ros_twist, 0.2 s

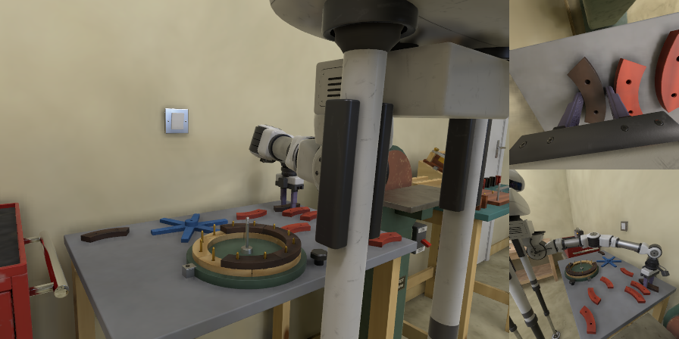R 809 -372 16, 0 1 -100, -100 -4 0, 43. Base. Camera -143 488 351, 80 -58 -15, -59 -81 3

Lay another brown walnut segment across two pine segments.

twist: {linear: {x: 0.000, y: 0.000, z: 0.000}, angular: {x: 0.00, y: 0.00, z: 0.00}}
gripper: {position: 0.003}
cmd_vel: {linear: {x: 0.000, y: 0.000}, angular: {z: 0.00}}
